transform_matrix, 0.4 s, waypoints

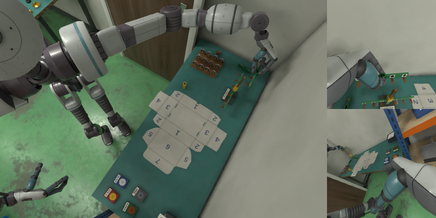R 370 -246 176, -60 67 -44, 80 55 -24, 119, tips 21 -14 152, 30 130 154, 6 130 155. L 418 953 289, 32 -45 -83, -77 -64 5, 4, tips 21 -39 153, 26 -70 155, 9 -56 78. Base. Camera 656 248 1183, -30 16 -94, 47 88 0
right matrix: -0.083 0.797 -0.598 0.370 0.497 0.553 0.669 -0.246 0.864 -0.241 -0.442 0.176; gripper: 0.119; thumb: 0.021 -0.014 0.152; index: 0.030 0.130 0.154; middle: 0.006 0.130 0.155
left matrix: 0.557 -0.765 0.322 0.418 -0.622 -0.642 -0.448 0.953 0.550 0.049 -0.834 0.289; gripper: 0.004; thumb: 0.021 -0.039 0.153; index: 0.026 -0.070 0.155; middle: 0.009 -0.056 0.078
base: 0.000 0.000 0.000

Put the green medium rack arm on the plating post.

right matrix: -0.085 0.797 -0.598 0.370 0.497 0.554 0.668 -0.247 0.864 -0.240 -0.443 0.177
left matrix: 0.518 -0.785 0.340 0.382 -0.656 -0.620 -0.430 0.920 0.548 0.000 -0.836 0.306; gripper: 0.000; thumb: 0.025 -0.057 0.148; index: 0.027 -0.053 0.149
